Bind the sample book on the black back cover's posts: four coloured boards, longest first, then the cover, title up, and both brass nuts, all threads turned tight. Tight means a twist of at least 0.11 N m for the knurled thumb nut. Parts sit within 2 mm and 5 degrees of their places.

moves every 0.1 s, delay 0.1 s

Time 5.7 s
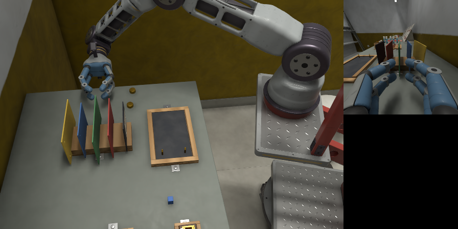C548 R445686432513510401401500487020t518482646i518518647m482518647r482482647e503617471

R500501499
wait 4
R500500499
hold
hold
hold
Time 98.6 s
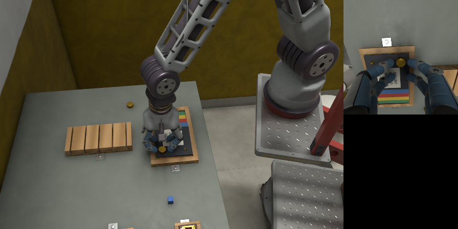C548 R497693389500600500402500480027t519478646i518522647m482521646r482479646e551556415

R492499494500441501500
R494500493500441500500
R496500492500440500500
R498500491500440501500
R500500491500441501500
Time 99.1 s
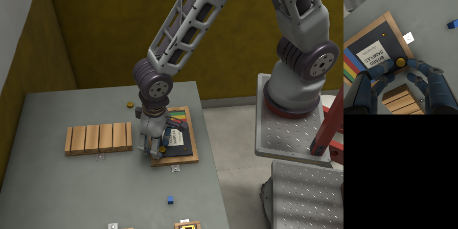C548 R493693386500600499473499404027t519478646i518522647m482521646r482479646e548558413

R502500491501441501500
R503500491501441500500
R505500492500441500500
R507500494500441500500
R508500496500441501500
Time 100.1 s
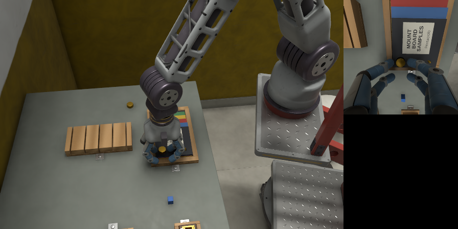C548 R499693380500600500598500521027t519478646i518521647m482521646r482479646e551557410

R500500500t500504500i500494500m500495500r500504500
R500500500500500500500t500504500i500499499m500495500r500505500
R500500500t500505500
Rt500504498i500491497m500494498r500505498
Rt500508496i500483494m500488495r500511495
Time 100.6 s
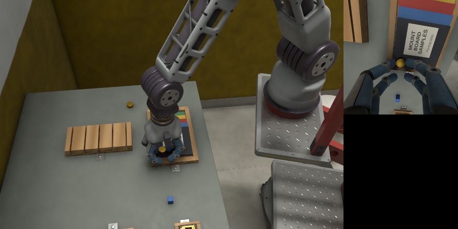C548 R499693381500600500596500527018t519483647i518518647m482514647r482485646e551557410

Rt500512494i500477491m500484492r500516492
hold
Rt500514495m500491496r500510496
hold
hold
R498500499500515500500
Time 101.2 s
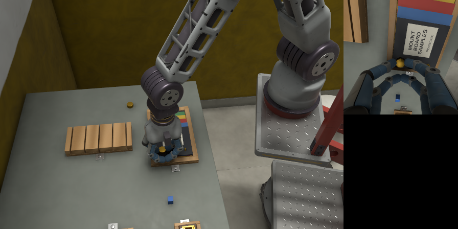C548 R499693381500600500596500527015t519484646i518515646m482505643r482494643e551557410

R495500499500531500500
R493500500500545500500t499509497i500485495m500496499r500503499
R491500502500554500500t499508497i500487496m500498500r500501500
R491500504499558499500t500509496i500485494m500496498r500504498
R492500506499559499500t500511496i500482493m500494497r500506497
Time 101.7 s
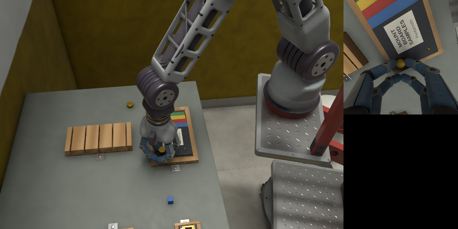C548 R496693381500600500590500457016t518484646i518516647m482506644r482493643e550558410

R494500507500560500500t500512495i500480492m500492496r500508496
R496500508500559500500t500513494i500478490m500490495r500510495
R498500509500559500500
R499500510500559499500i500478491r500509496
R501500509500559499500i500479491
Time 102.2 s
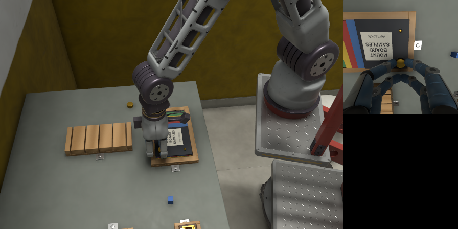C548 R493693385500600499502500400015t518485646i518515647m482505643r482494643e548558412

R503500509500559499500
R505500508500559500500
R507500506500559500500
R508500504500559499500
R509500503500560499500
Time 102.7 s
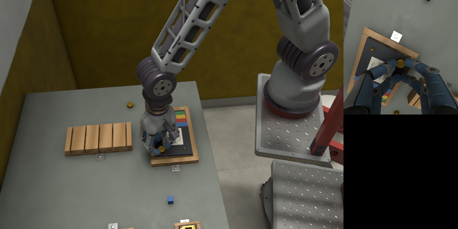C548 R496693389500600500412500452015t518485646i518515647m482505643r482494643e549557414

R509500501500560500500
R510500499500559500500
R509500497499559499500
R508500495499559499500
R506500493500559499500
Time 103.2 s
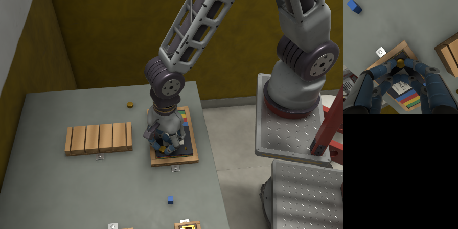C548 R500693389500600499418500557015t518485646i518515647m482505643r482494643e552555415

R505500492500559499500
R503500491500559500500
R502500491500559500500
R499500491500559499500
R497500491499558499500
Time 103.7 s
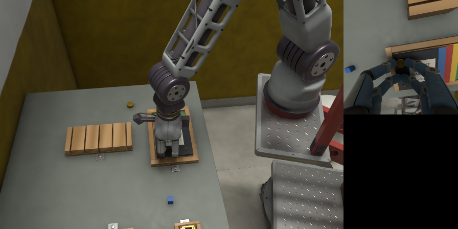C548 R502693384500600500512500599015t518484646i518515647m482505643r482494643e553555413

R496500493499550500500i499479491
R496500495500539500500t500510496i499484494m500493497r500507497
R498500497500523500500t500503499i500495498m500498499r500502499
Rt500499500i500501500m500501500r500499500
hold
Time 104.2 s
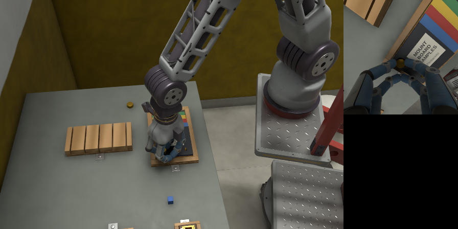C548 R501693382500600500573500568016t518484646i518516647m482506643r482493643e552556411

R500500500t500499500m500501500r500499500
Ri500501500r500499500
Rt500497500i500503500m500503500r500497500
Rt500496500i500505500m500508501r500492501
Rt500496500i500505500m500511502r500490502
Rt500498500i500503500m500510503r500491503
Ri500501500m500507502r500494502
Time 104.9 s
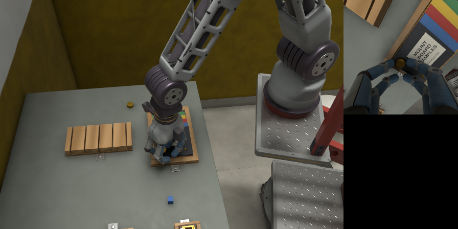C548 R501693382500600499573501568026t518479646i518521647m482514644r482486644e552556411

Rm500504501r500496501
hold
Rm500502500
hold
R500499500500498500500
R502497501500486500500
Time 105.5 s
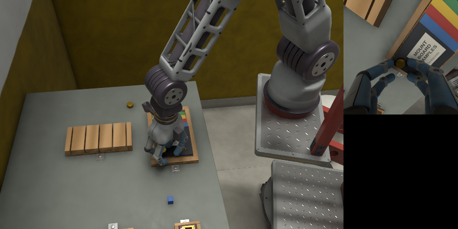C548 R501693382500600499573501569028t518478646i518522647m482521646r482479646e552556411

R504495503500471500500
R505496506500456500500
R504498508500447500500
R501500508500444501500
R499500509500443501500
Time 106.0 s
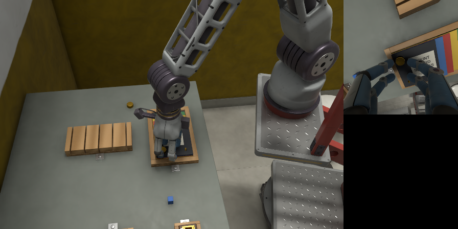C548 R503691384500600499511501599028t518478646i518522647m482522646r482479646e554555413

R498500509501442500500
R497500508501442500500
R495500507500442501500
R493500506500443501500
R492500504500443500500
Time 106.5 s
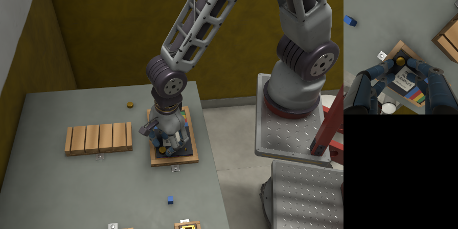C548 R501691388500600499418500557028t518478646i518522647m482522646r482479646e554554415

R491500502500442500500
R491500501500442500500
R491500499500442501500
R492500497500443501500
R493500495500443501500
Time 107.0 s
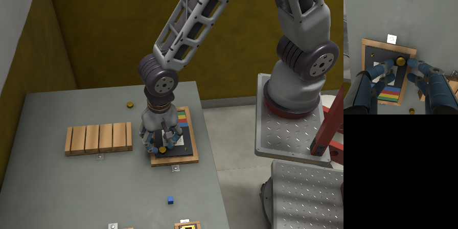C548 R496691389500600499410500456028t518478646i518522647m482522646r482479646e551556415

R494500494501442500500
R495500493501442500500
R496500491500443501500
R499500491500443501500
R501500491500442500500
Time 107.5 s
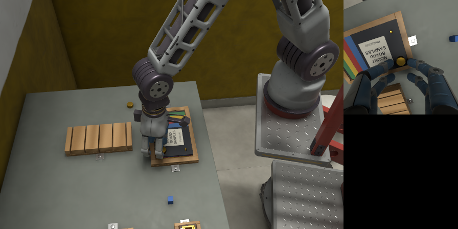C548 R494691385500600500495500400028t518478646i518522647m482522646r482479646e549557413

R502500491500442500500
R504500492500443500500
R506500494500444501500
R506500496500451501500
R505500497500462500500t500501500i500498500m500499500r500501500
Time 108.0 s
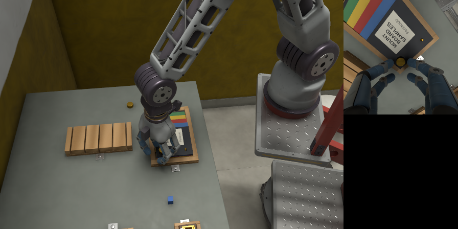C548 R496691381500600500584500446028t518478646i518522647m482522646r482479646e550557411

R503500498500479500500t500505500i500495500m500496500r500504500
R501500500500493500500i500495500
Rt500505500i500495500m500496500r500504500
Rt500505500i500495500m500496500r500504500
Rt500504500i500495500m500496500r500504500
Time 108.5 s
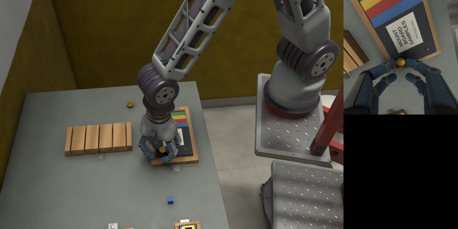C548 R497691381500600500595500470017t518484646i518517647m482518646r482483646e551557411

Rt500504500i500495500m500496500r500504500
Rt500505500i500499499m500496500r500504500
Rt500499500i500500499m500496500r500504500
Rm500496500r500504500
Rm500496501r500504501
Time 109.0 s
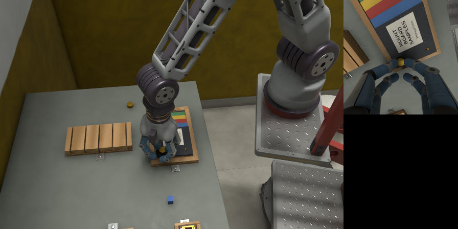C548 R497691381500600500595500470012t518487647i518515647m482512646r482489646e551557411

Rm500496500r500504500
Rm500495500r500505500
Rt500505498i500493498m500492497r500507497
Rt500506498i500491497m500492496r500508496
Rt500506498
